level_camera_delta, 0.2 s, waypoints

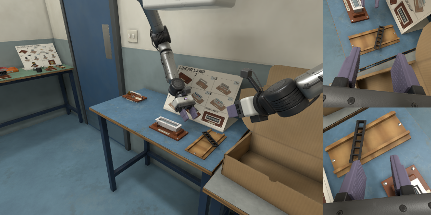R 134 422 791, 35 63 -69, -89 -2 -46, 40. L 254 274 558, -28 57 77, 94 0 34, 50. Base. Camera 526, 0 42 91, 100 1 0

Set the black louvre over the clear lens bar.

R542501479497513498500 L500500500 B500500500
